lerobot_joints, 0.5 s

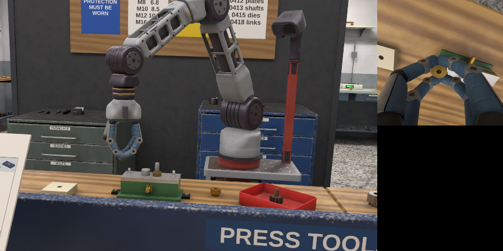R joints 38 26 98 0 55 -147, 741 -340 107, 0 -1 -100, -33 94 -1, 0, tips 19 -10 144, 18 2 145, -18 7 143, -18 -4 145. Torso joints 356. Camera 1750 -81 363, -98 -8 -17, -9 100 3
{"j1.pos": 37.6, "j2.pos": 26.2, "j3.pos": 98.4, "j4.pos": -0.3, "j5.pos": 55.1, "j6.pos": -146.6, "grip.pos": 0, "thumb_x.pos": 18.9, "thumb_y.pos": -9.5, "thumb_z.pos": 143.6, "index_x.pos": 18.4, "index_y.pos": 2.3, "index_z.pos": 144.5, "middle_x.pos": -18.4, "middle_y.pos": 7.3, "middle_z.pos": 143.4, "ring_x.pos": -18.4, "ring_y.pos": -3.7, "ring_z.pos": 145.4, "t1.pos": 355.6}

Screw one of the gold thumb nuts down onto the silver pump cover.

{"j1.pos": 33.8, "j2.pos": 27.7, "j3.pos": 97.2, "j4.pos": -0.4, "j5.pos": 54.8, "j6.pos": -166.4, "grip.pos": 0, "thumb_x.pos": 18.8, "thumb_y.pos": -3.1, "thumb_z.pos": 140.8, "index_x.pos": 18.4, "index_y.pos": -13.3, "index_z.pos": 136.3, "middle_x.pos": -18.4, "middle_y.pos": -4.5, "middle_z.pos": 137.6, "ring_x.pos": -18.4, "ring_y.pos": 13.7, "ring_z.pos": 136.1, "t1.pos": 355.6}
